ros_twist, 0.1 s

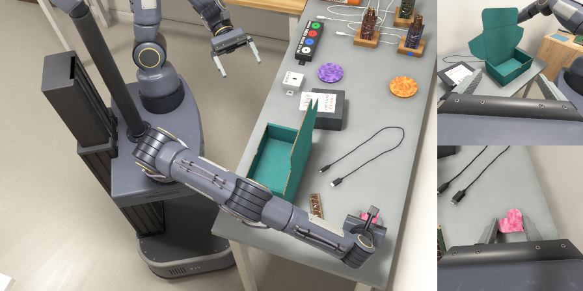R 633 -416 837, 42 63 -66, 83 -55 0, 49. L 347 74 1051, 24 -91 -32, -97 -26 0, 110. Base. Camera 300 -949 2178, -5 55 -83, 98 -13 -14

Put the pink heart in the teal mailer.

right_twist: {linear: {x: -0.051, y: -0.005, z: 0.140}, angular: {x: 0.01, y: 0.01, z: -0.09}}
right_gripper: {position: 0.039}
left_twist: {linear: {x: 0.000, y: 0.000, z: 0.000}, angular: {x: 0.00, y: 0.00, z: 0.00}}
left_gripper: {position: 0.110}
cmd_vel: {linear: {x: 0.000, y: 0.000}, angular: {z: 0.00}}
